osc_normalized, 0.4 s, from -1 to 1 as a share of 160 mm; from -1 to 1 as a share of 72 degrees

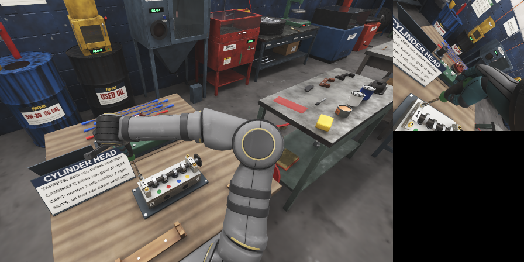R 509 71 296, 7 -12 -99, 99 -13 8, 23, tips 12 21 104, 20 55 105, 5 59 105. Base. Camera 10 113 753, 64 -41 -65, -54 -84 0

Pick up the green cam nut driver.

[-0.007, -0.058, 0.008, 0.042, 0.007, 0.202, 0.79, 0.000, 0.000, 0.000, 0.000, 0.000, 0.000, 0.000, 0.000, 0.000, 0.000, 0.000, 0.000]
